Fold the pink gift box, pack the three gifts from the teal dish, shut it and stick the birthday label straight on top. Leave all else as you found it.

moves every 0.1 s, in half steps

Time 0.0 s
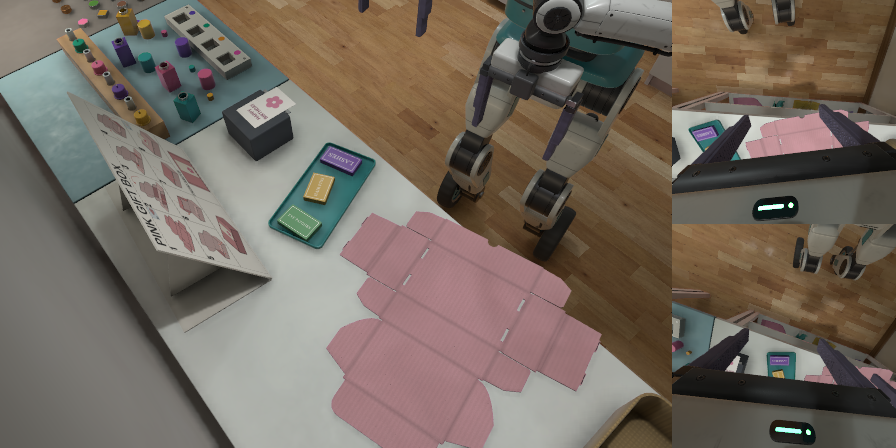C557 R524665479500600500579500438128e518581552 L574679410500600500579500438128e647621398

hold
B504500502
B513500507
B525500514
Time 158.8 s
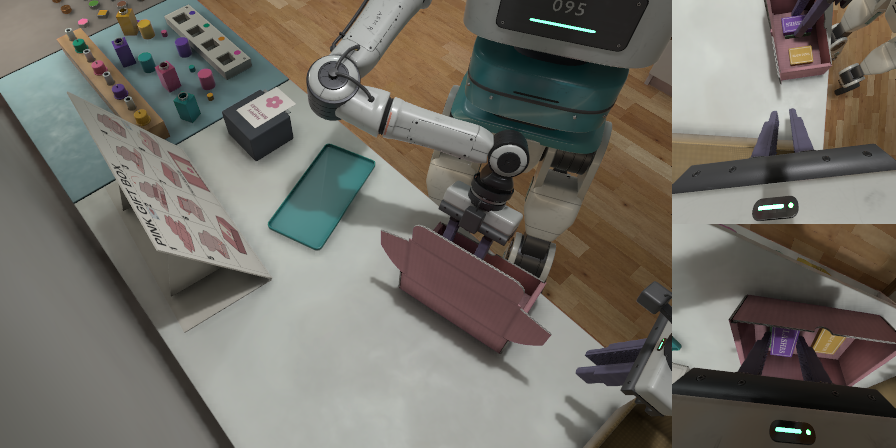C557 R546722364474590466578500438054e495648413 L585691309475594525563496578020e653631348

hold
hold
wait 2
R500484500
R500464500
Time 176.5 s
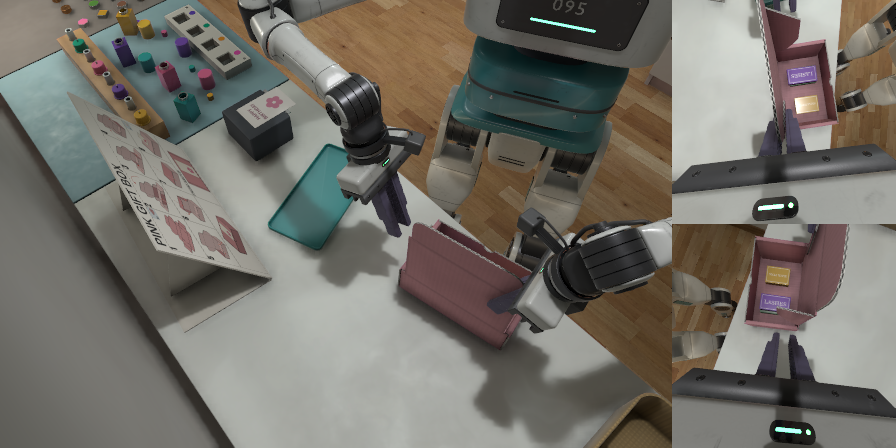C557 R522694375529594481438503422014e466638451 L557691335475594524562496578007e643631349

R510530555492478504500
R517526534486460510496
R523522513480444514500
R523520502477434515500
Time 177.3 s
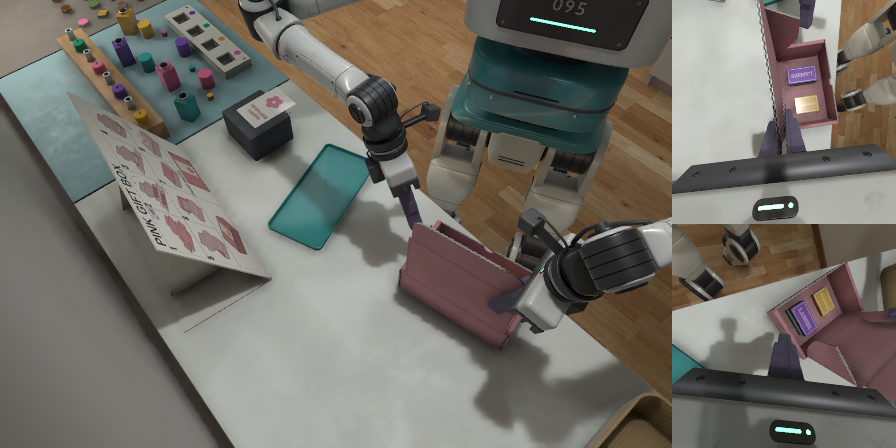C557 R531704381530592475525468409000e465641457 L557691335475594524562496578007e643631349

R526520499473428516500
R526518499473432516500
R522518499478442513500
R515522499483456511500
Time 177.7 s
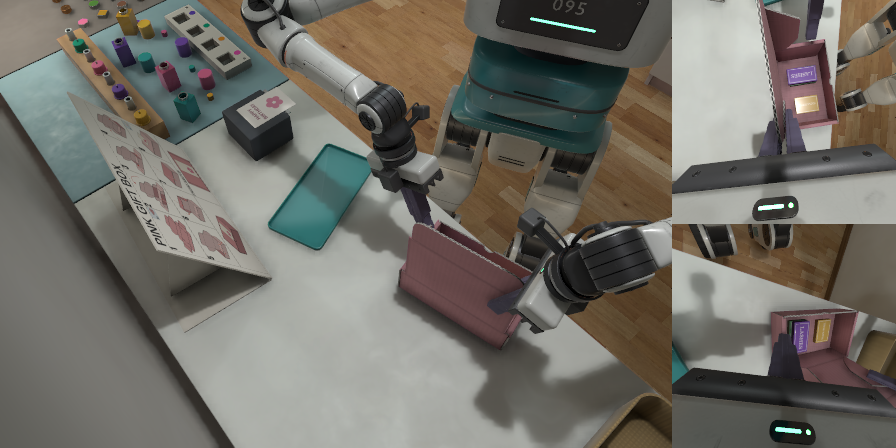C557 R536708381533591474566458438000e466644456 L557691335475594524562496578007e643631349

R507524498492476505500
R503524499497492501500
R500520500
R499524502
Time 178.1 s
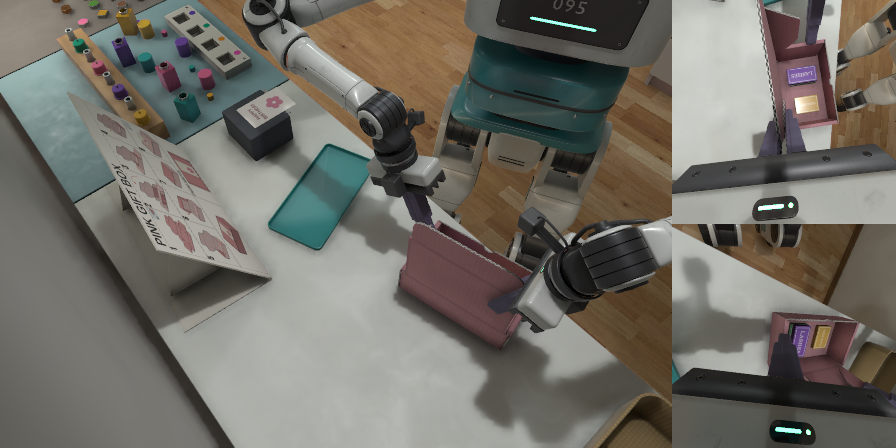C557 R537711380534590473571457445000e466645456 L557691335475594524562496578007e643631349

hold
hold
L505500498502500501540
L514500497502500501540
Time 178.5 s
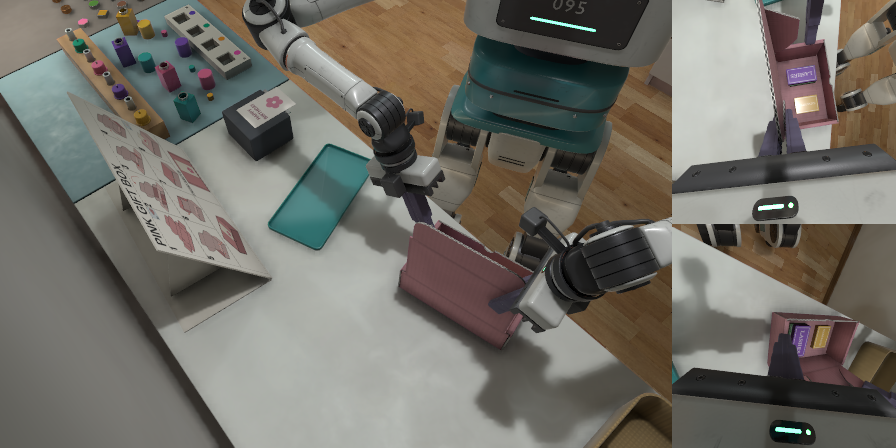C557 R537711380534590473571456445000e466645457 L558691336475594524562496578007e643631349

L525500490501500498540
L535500485501500498540
L538500482500500500533
L540500478
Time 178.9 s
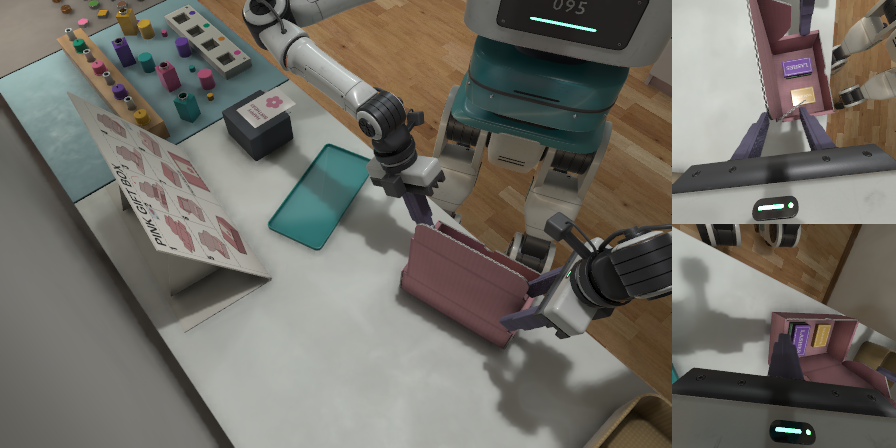C557 R537711380534590472571456445000e466645457 L566691333475594524562497578057e649631348

L538496471
L535486468501500498489
L525454477
L514424490500500500476
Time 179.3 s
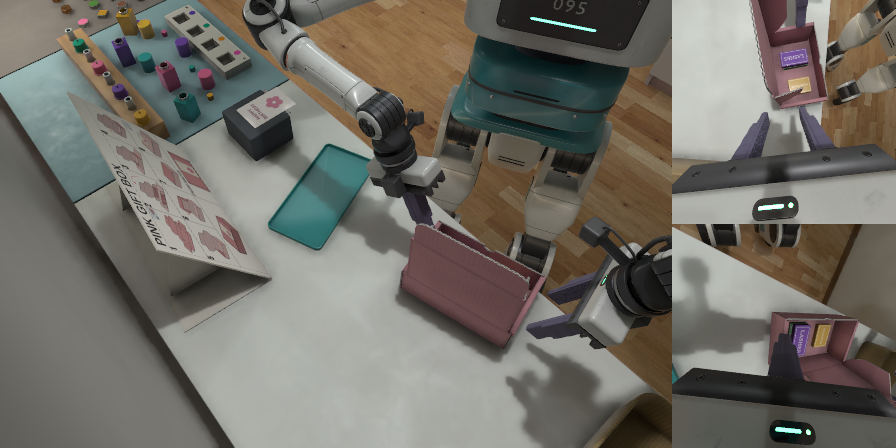C557 R537711380534590473571456445000e466645457 L572683328475594524562496578045e654629348

L510408497
L504408499501500498491
L490420505495500496500
L471440515489500496500
